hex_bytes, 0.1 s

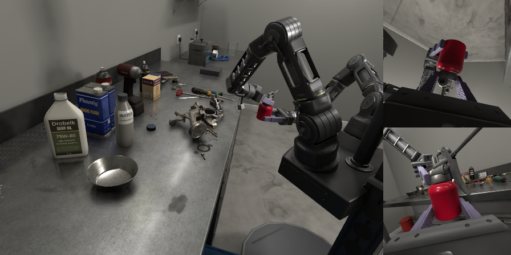R 419 520 1154, -99 -3 -12, -12 0 99, 70. L 421 438 1154, 79 42 45, -49 1 87, 50. Camera 1426, 4 47 88, 100 -8 0

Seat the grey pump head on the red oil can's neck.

8008008008008008007408008008007FD8018076BC
